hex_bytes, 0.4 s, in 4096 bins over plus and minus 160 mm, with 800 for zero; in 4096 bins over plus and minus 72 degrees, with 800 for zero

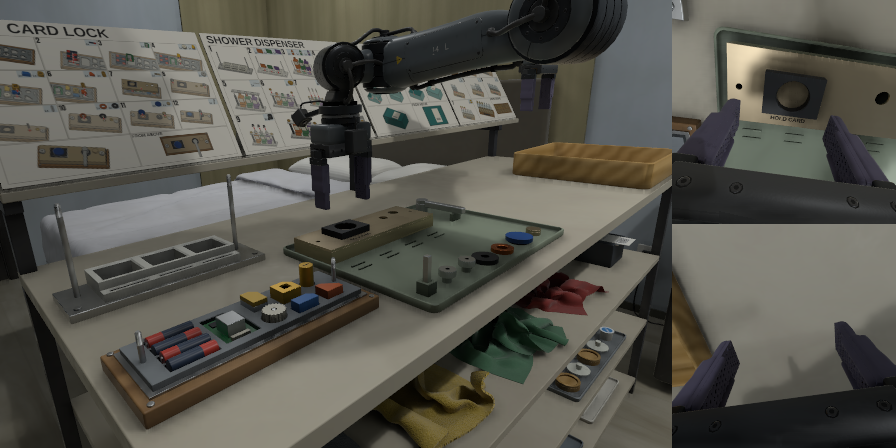R 493 49 1113, 0 100 0, -73 0 -69, 94. L 7 173 726, 0 100 0, 75 0 66, 82. Base. Camera 271, -1 29 96, 100 3 0

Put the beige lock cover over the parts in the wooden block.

80080080080080080000084485A9A58018067DD213800800800
